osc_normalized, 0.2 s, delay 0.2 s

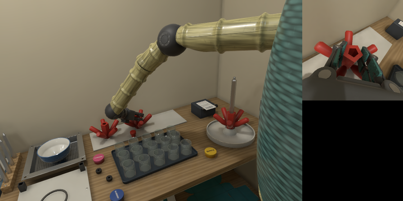R 946 -178 84, 23 -78 -58, -96 -28 0, 42. Camera 72 430 673, 70 -58 -42, -67 -74 -9

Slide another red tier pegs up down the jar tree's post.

[-0.028, -0.022, 0.200, 0.005, 0.003, -0.060, 0.47]
